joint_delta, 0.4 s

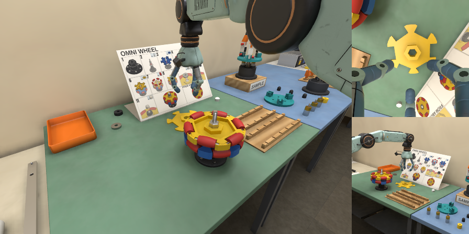R joints 25 55 29 5 86 -12, 605 -282 143, 0 1 -100, 97 -23 0, 62, tips 0 -39 147, 34 20 147, -34 19 147. Torso joints 210. Base. Camera 214 167 376, 62 -60 -51, -71 -71 -2

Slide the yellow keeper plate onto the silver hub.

R493536520500444462499t500500500i500500500m500500500 B500500500
